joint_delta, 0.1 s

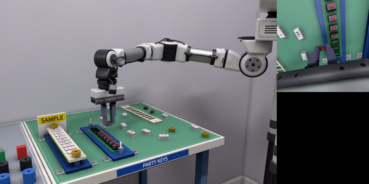R joints -3 98 -94 75 -80 88 -68, 700 401 876, -1 0 -100, 56 83 -1, 19. Torso joints 580. Base. Camera 239 1177 1186, 39 -89 -22, -92 -40 -1

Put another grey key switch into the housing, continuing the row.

R449490490409490499472493 B500500500
